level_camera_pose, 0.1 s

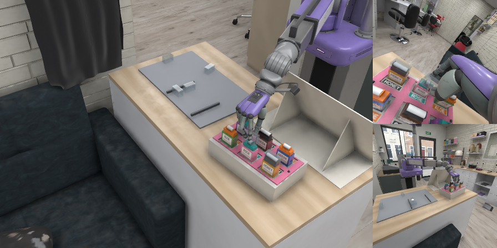R 212 828 910, -2 97 -23, -75 -17 -64, 20, tips 16 29 122, 24 64 123, 6 64 122, -8 29 67, -17 31 59. Base. Camera 1869, 1 65 76, 100 -1 0
R553707478498597477425483436020t500500500i500500500m500500500r500500500l500500500 B500500500

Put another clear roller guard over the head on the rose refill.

R553707477498597477425483436005t501508498i499496499m501497499r500500499l501500501
